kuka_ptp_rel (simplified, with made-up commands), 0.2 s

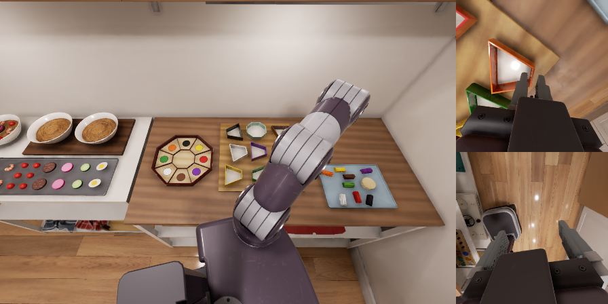R joints 39 26 13 97 0 44 -39, 381 -445 252, 0 0 -100, 0 -100 0, 94. L joints 36 37 35 102 3 6 -25, 323 376 58, 1 0 -100, 22 -98 0, 18. Torso joints 761. Base. Head 78 56. Camera -43 70 845, 11 55 -83, 98 -21 0

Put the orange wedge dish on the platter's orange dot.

L: PTP_REL {A1 0.03, A2 2.76, A3 0.58, A4 -2.15, A5 0.14, A6 -1.08, A7 -0.19}
